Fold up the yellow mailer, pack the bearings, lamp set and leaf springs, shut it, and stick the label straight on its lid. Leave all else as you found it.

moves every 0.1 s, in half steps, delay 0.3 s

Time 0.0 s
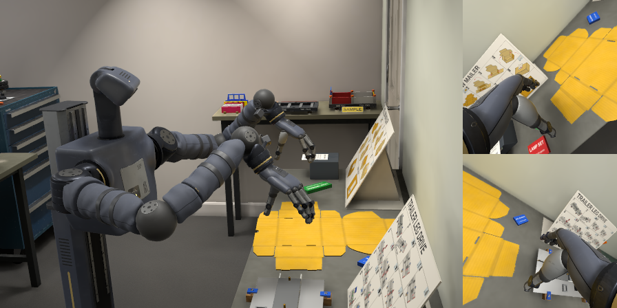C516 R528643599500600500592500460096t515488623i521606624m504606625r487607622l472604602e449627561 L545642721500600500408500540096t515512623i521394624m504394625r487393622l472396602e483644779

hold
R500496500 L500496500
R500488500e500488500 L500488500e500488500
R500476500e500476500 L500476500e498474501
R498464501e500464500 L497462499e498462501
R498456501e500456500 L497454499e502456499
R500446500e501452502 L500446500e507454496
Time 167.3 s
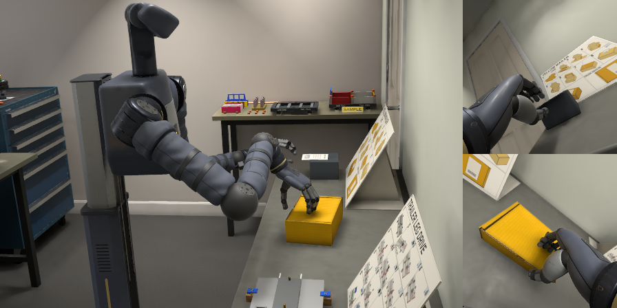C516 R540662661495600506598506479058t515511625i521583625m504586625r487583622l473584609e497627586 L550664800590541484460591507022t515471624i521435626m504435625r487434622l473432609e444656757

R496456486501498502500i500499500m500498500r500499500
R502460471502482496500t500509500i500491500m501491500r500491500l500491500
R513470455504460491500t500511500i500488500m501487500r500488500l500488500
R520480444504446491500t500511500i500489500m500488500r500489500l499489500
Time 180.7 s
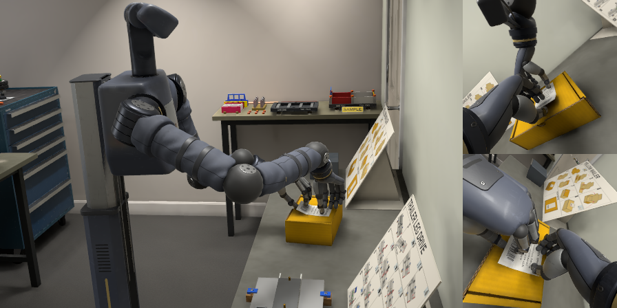C516 R560662657501600500547499588029t515526624i521570625m504569625r488570622l473572609e501612574 L543660662545589491415545528016t515469624i521438625m505438625r488437622l472435609e464659739

Rt500501500 L498502501
Ri500499500 L497500502
L495500503
L495500503
Rt500501500 L497498502
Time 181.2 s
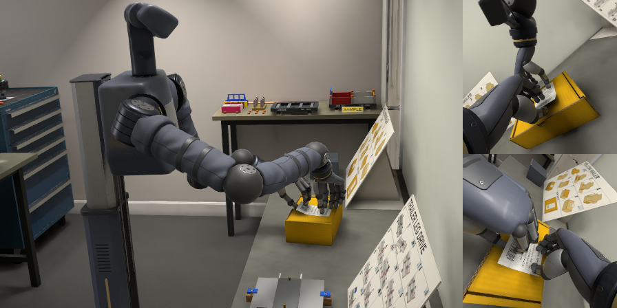C516 R560662657501600500547499588028t515526624i521569625m504569625r488570622l473572609e500612574 L543661663545589491415545528016t515469624i521438625m505438625r488437622l472435609e463659739

Rt500500501 L498498501
Rt500499500
Rm501504501
L503502501
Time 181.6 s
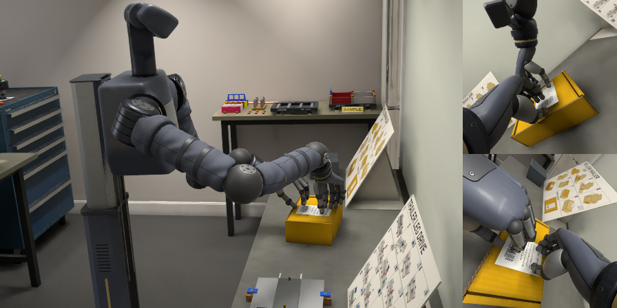C516 R560662657501600500547499588028t515526624i521569625m504569625r488570622l473572609e500612574 L541660663545589491415545528016t515469624i521438625m505438625r488437622l472435609e462659739

Ri500501500
L496498505
Rt499498501m500504502 L488490512
R499508498 L481482527
R499496498 L480476549
R489490502m499504502 L488476558501502497500t500509500i500491500m499491500r500491500l500491500
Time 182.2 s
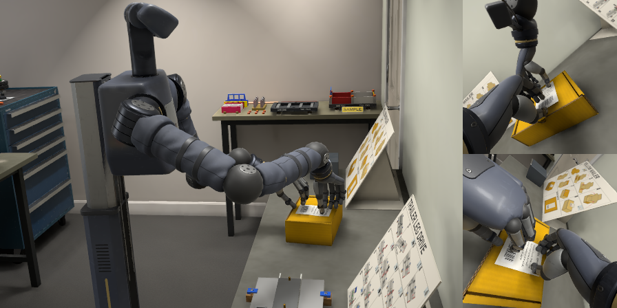C516 R560662657501600500547499588028t516526624i521569625m505569625r488570622l473572609e500612574 L541660663545589491415545528016t515469624i521438625m505438625r488437622l472435609e462659740

R473488509 L498484552499502494500t500512500i500488500m499488500r500489500l500488500e484486551
R460492514m500498499 L509490559497500490500r500490500e474482559
R454502513t500500499m500497498 L520488581494498482500r500495500e466468585
R465512511 L524484600492498479500e458452606
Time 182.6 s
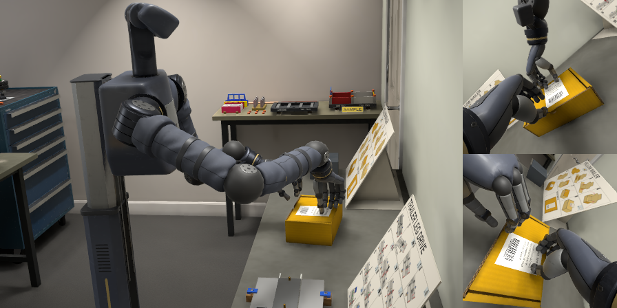C516 R560661657500600500547500588032t515524625i521569625m504572627r488570622l473572609e500611573 L537655672545589491416546529019t515470624i521437625m504436625r488436622l472433609e460658748

R483522507m500498499 L526482608491500477500e451444606
R497520502m500499500 L525484601491500477500e454438596
R499512498 L522486589495500480500e469434585
R499512498t500503500i500499500 L517490569495500484500e484440567
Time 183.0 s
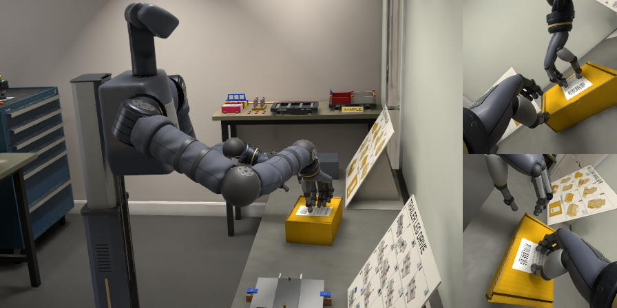C516 R551662660500600500547500588031t515524624i521569625m504570625r488570622l473572609e499612571 L541652689555583488421556526039t515481624i521426625m504426625r488426622l472423609e453651766

Rt501507499i500497499m500499500 L514494547496500489500e488458542
R499506498t501511498i500495499m500498500 L509498527e490480518
R499494498 L505500513
R491486501t500505499i500498500
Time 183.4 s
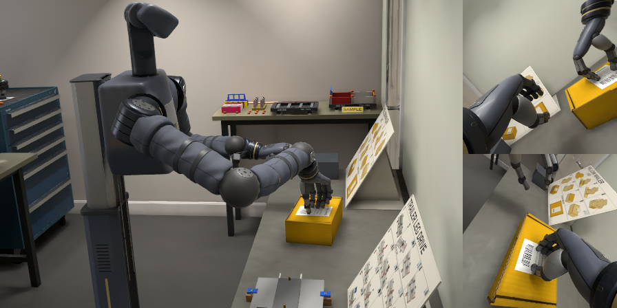C516 R551663660501600500547499588030t515524624i521569625m504569625r488570622l473572609e498613571 L545648708566573484431568524040t515481624i521426625m504426625r488425622l472423609e446637784

R480484505t499492502i500505501m500502501
R468492509e498494492
R465502511
R474512511
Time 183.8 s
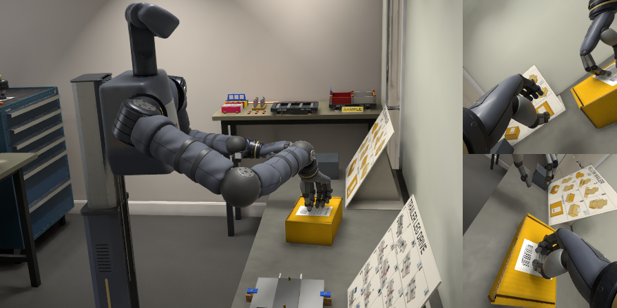C516 R550662660500600500547500588017t516534622i521564624m504567625r488570622l473572609e498612571 L547648712568571483432570523040t515481624i521426625m504426625r488425622l472423609e444634787

R489522504
R497520502
R499512498
hold
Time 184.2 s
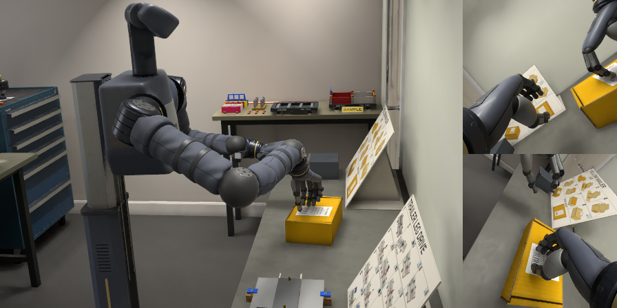C516 R544662662500600500547500588030t515525624i521569625m504570626r488570622l473572609e497613569 L546648712568571483432570523040t515481624i521426625m504426625r488425622l472423609e444634787

hold
R499502498
R499488498t501499500
R501474497
R500466496
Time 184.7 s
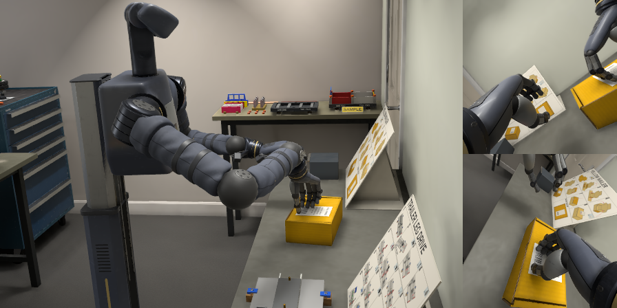C516 R544663663501600500547499588030t514525624i521569625m504569625r488570622l473572609e497613570 L546648712568571483433570523040t515481624i521426625m504426625r488425622l472423609e444634787

R495464480t500495500i500505500m500505500r500505500l500505500
R491458452
R485458423
R479468405
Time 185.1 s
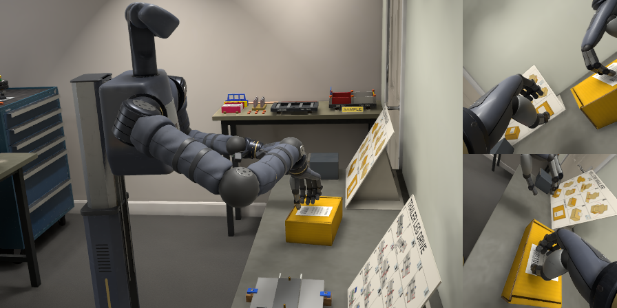C516 R543659662500600500547500588031t515524624i521569625m504570626r488570622l473572609e498612569 L546648712568571483432570523040t515481624i521426625m504426625r488425622l472423609e444635787

R479474405
R481480416
R488484435e459474457 L500500500
R492490454
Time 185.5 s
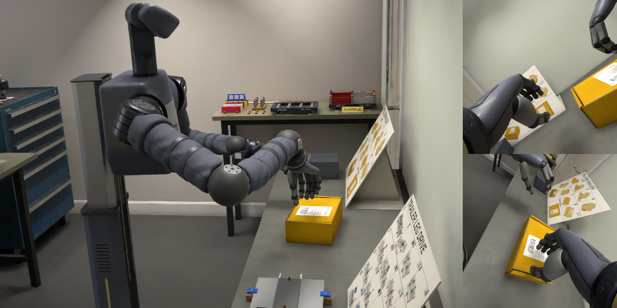C516 R541651647501600500547500588040t515519624i521574625m504575626r487575622l473577609e490606557 L547648712568571483432570523040t515481624i521426625m504426625r488425622l472423609e444634787

R495492473
hold
hold
hold
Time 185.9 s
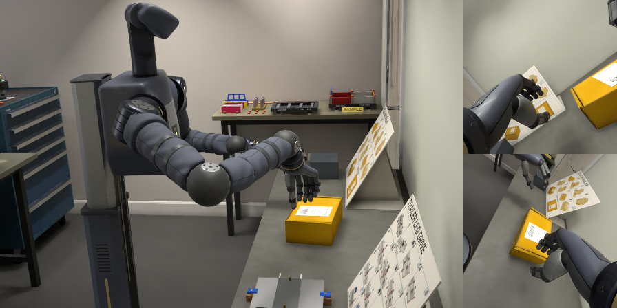C516 R538647633500600500547500588040t515519624i521574625m504575626r487575622l473577609e481601547 L546648711568571483432570523040t515481624i521426625m504426625r488425622l472423609e444635787

hold
hold
L497498499
hold
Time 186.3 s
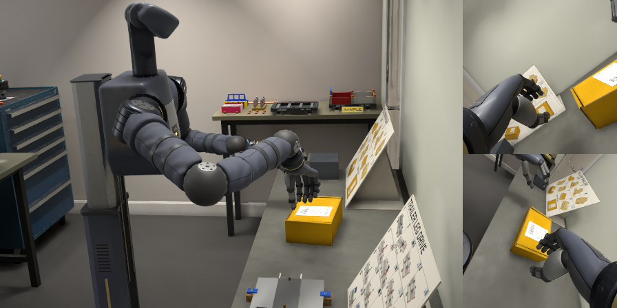C516 R538646631500600500547500588040t515519624i521574625m504575626r487575622l473577609e480601546 L546648712568571483432570523040t515481624i521426625m504426625r488425622l472423609e444635787

hold
hold
hold
hold
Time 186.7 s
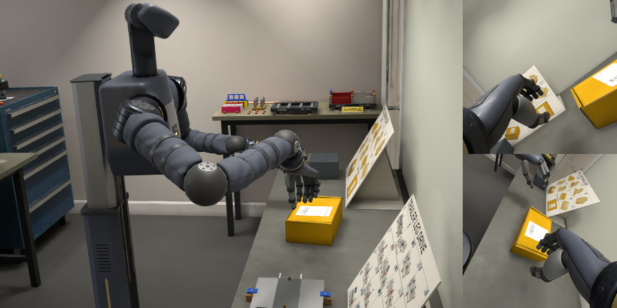C516 R538646631500600500547500588040t515519624i521574625m504575626r487575622l473577609e480601546 L546648711568571483432570523040t515481624i521426625m504426625r488425622l472423609e444634787

hold
hold
hold
hold
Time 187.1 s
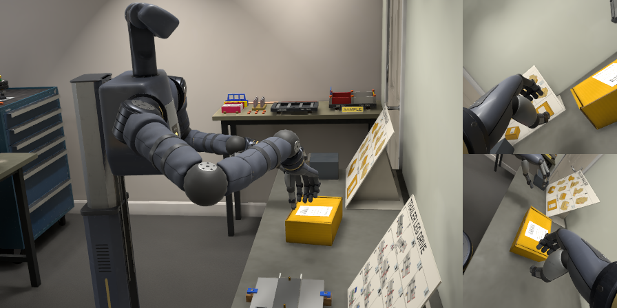C516 R538646631500600500547500588040t515519624i521574625m504575626r487575622l473577609e480601546 L546648711568571483432570523040t515481624i521426625m504426625r488425622l472423609e444634787

hold
hold
hold
hold
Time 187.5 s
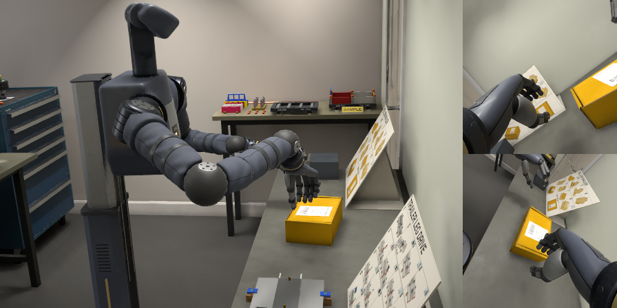C516 R538646631500600500547500588040t515519624i521574625m504575626r487575622l473577609e480601546 L546648711568571483432570523040t515481624i521426625m504426625r488425622l472423609e444634787

done
